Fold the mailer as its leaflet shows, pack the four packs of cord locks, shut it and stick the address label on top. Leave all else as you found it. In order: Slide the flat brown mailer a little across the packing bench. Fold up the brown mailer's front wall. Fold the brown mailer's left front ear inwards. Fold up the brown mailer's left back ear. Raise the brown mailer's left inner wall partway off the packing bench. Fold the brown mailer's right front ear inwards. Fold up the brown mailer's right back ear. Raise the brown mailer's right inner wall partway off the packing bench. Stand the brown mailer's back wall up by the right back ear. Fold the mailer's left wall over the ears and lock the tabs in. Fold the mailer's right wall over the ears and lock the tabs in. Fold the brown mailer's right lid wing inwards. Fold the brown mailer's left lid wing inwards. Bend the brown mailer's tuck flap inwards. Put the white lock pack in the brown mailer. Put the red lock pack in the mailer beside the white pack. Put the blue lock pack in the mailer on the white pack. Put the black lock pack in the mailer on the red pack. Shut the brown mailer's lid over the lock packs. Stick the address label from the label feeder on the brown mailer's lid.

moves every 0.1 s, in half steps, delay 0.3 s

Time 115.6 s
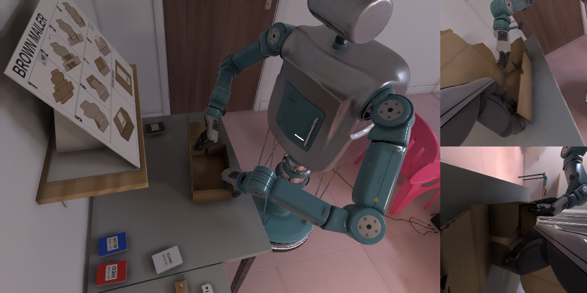C547 R496692426434572479537507407000t520539625i517550624m507545563e530659527 L528692378499600503564503423015t516474624i516431625m506456571e608652331

L491504501499532502500t501490498i501508499
L493504502495526502500t500489497i500508498
L494504504490522503500t500487497i500509498
L494506504487518502500t500486496i501510497
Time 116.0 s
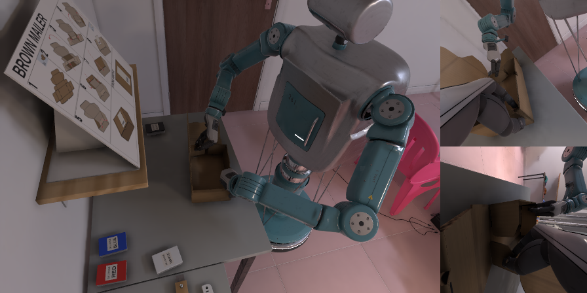C547 R496692426434572479537507407000t520538625i517550624m507545563e530659527 L526692378498600504541505409010t516471624i516435624m506456570e602650332

L495506507486516503500t500485496i502510497m500500499
L495506507486514503500t500484496i502511497
L496506505489510502500t499484495i502512497
L500506506493506502500t498483494i501512496
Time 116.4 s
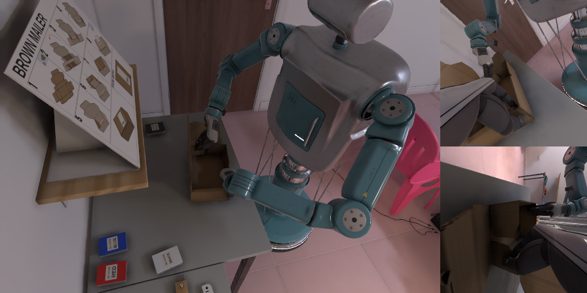C547 R496692426433572479537507407000t520538625i517550624m507545563e530659527 L525693378496600497527499404006t517468623i516438624m506456569e598649333

L503506510497500501500t498482494i502512496
L508506513498494499500t498481493i502513495
L515506518498490499500t499480493i503514495m500500499
L520506520500486500500t499478492i502516494
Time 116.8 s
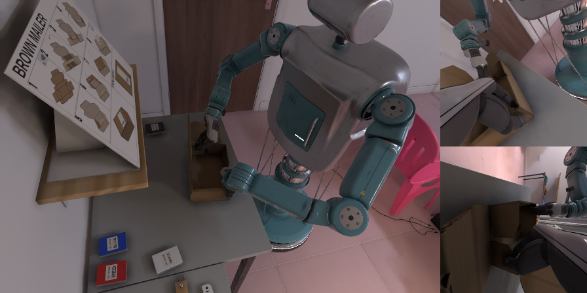C547 R496692426433572479537507407000t520538625i517550624m507545563e530659527 L525693378493599491521492402005t518468624i516439624m506456568e595648334

L522506521501486498500t499477491i503517494e520506492
L519506518501488498500e515504493
Lt500476491i503519493m500499499e510502497
Lt500475490i503520492
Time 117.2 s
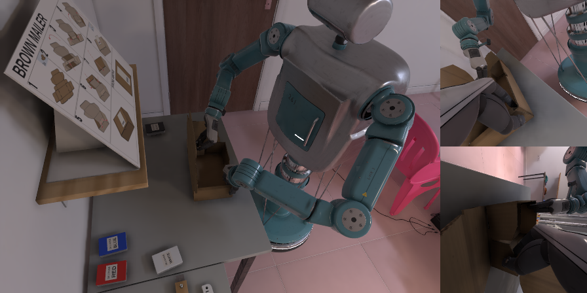C547 R496692426433572479537507407000t521538625i517550624m507545563e530659527 L528693381494599490528492404004t517467623i516440624m506456567e598649333

hold
Lt500473489i503522491
L505506504506500500500
L511506504516502504500t500471487i501523489m500500499
